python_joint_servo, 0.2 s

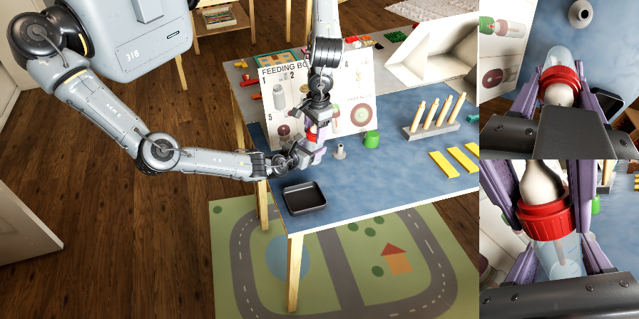R joints 42 -5 -93 49 -3 21 -138, 428 289 827, 9 96 -26, 100 -10 0, 60. L joints 94 48 -125 107 -59 -6 -148, 426 284 885, 0 0 -100, 91 -40 0, 57. Torso joints 557. Base. Camera 815 -419 1592, -52 47 -72, 74 67 -9
right.servo_j([0.735, -0.091, -1.628, 0.853, -0.053, 0.370, -2.410])
right.gripper.move(0.060)
left.servo_j([1.647, 0.842, -2.180, 1.870, -1.024, -0.106, -2.576])
left.gripper.move(0.057)
torso.move(0.557)
base.move(0.000, 0.000, 0.000)

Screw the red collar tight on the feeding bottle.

right.servo_j([0.741, -0.097, -1.631, 0.839, -0.066, 0.390, -2.403])
right.gripper.move(0.050)
left.servo_j([1.654, 0.838, -2.191, 1.871, -1.017, -0.103, -2.677])
left.gripper.move(0.047)
